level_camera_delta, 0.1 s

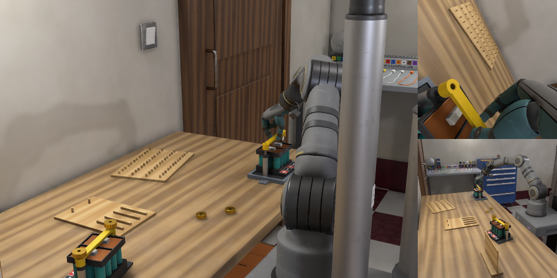R 179 461 1460, 12 96 24, -86 -2 51, 3, tips 13 29 105, 14 51 105, 5 38 53. Base. Camera 573, -1 30 95, 100 3 0

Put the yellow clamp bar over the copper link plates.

R499501502500500500497t502508497i501492497m500500500 B500500500
